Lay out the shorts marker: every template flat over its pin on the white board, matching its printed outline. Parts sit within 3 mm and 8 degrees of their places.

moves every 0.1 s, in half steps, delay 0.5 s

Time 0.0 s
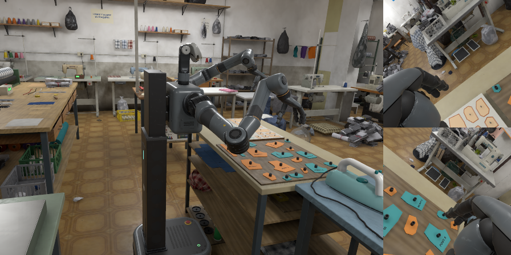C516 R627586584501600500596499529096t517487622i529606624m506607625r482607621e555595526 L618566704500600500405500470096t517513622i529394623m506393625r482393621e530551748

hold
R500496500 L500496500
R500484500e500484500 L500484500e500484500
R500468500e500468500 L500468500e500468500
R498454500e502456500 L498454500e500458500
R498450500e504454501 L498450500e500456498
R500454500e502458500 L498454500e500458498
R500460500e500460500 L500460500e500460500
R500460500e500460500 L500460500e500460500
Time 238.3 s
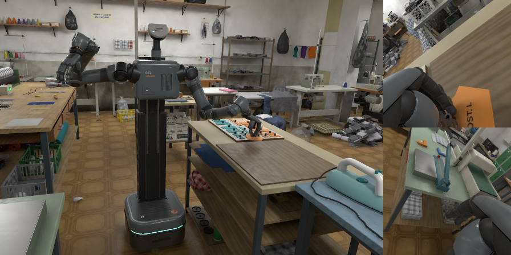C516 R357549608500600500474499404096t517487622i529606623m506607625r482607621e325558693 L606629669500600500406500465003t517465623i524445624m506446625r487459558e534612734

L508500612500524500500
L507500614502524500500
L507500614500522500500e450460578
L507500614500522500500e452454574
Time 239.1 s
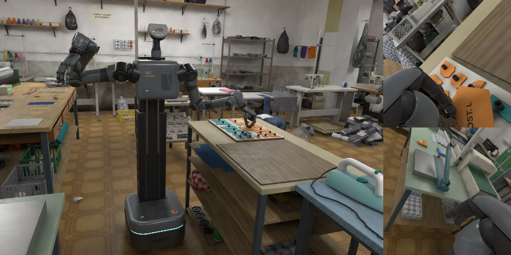C516 R357549609500600499474499404096t517487622i529606623m506607625r482607621e325558693 L610629718500600500400500501003t517465623i524445624m506446625r487458557e515603775

L507498614500524500500e475480519
L508500612500522500500e485494506
L508500612500524500500e496500499
L506502612500524500500e508496503
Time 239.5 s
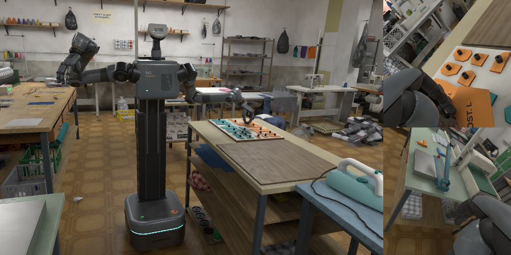C516 R357549609500600499474499404096t517487622i529606623m506607625r482607621e325558693 L611629743500600500402500519003t517465623i524445624m506446625r487458557e506592788

L506502612500524500500e516482514
L507500614500524500500e529482512
L508498612500524498500e542486505
L507500602500526498500e548482506
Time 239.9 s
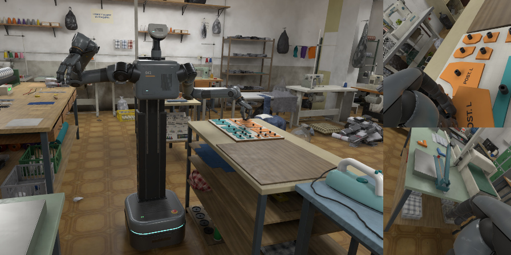C516 R357549609500600499474499404096t517487622i529606623m506607625r482607621e325558693 L613629767500600500406500535003t517465623i524445624m506446625r487458557e503590790

L506502592502526500500
L505514573502524500500
L501526553502522500500
L500528530502516500500
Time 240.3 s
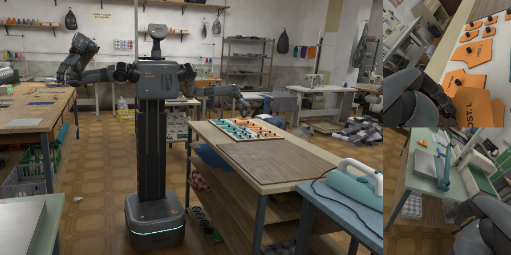C516 R357549609500600499474499404096t517487622i529606623m506607625r482607621e325558693 L614629792500600499414500552003t517465623i524445624m506446625r487458557e508586792

L502522516502510500500
L499512506t500492498i500505499r500499499
Lt500494498i500504499m500504498r500499500
L500500500500500500500
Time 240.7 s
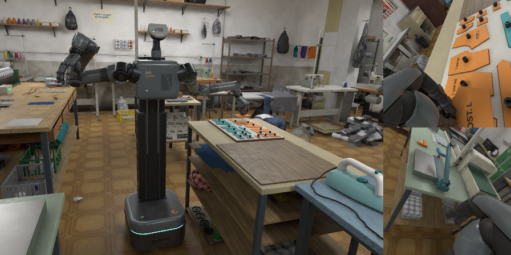C516 R357549609500600499474499404096t517487622i529606623m506607625r482607621e326558693 L615631810500600500425500566003t517465623i524445624m506446625r487458557e519581793

hold
Lt500493498m500503498
hold
L502502498498504500500
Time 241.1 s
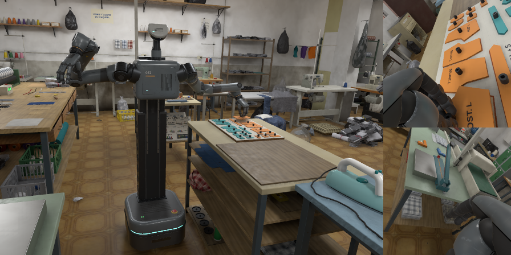C516 R357549609500600499474499404096t517487622i529606623m506607625r482607621e325558693 L615635813500600500430500571003t517465623i524445625m506446625r486457556e522580793

L504504497496508498500
L504508497496506498500
L500512498
L500512500
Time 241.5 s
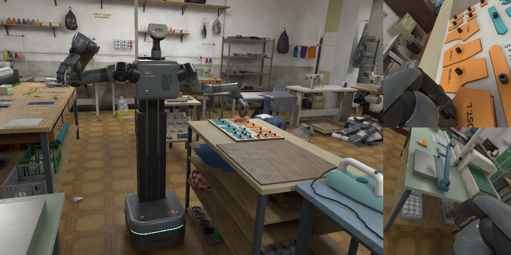C516 R357549609500600499474499404096t517487622i529606623m506607625r482607621e325558693 L615635813500600500430500571004t517466623i524445625m506446624r486457557e522580792

L500510500
L500510500
L500512500
L500510500
